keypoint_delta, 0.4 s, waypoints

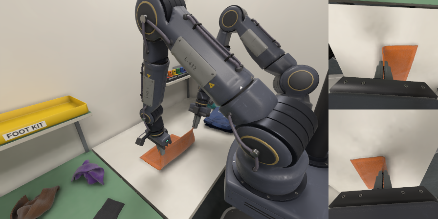R 132 444 735, -31 94 -17, 69 9 -72, 2. L -54 449 543, 7 98 18, -69 -9 72, 3. Base. Camera 563, -4 41 91, 100 9 0

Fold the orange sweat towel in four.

R459496532514505495520501488 L462499530516503482510499489 B500500500
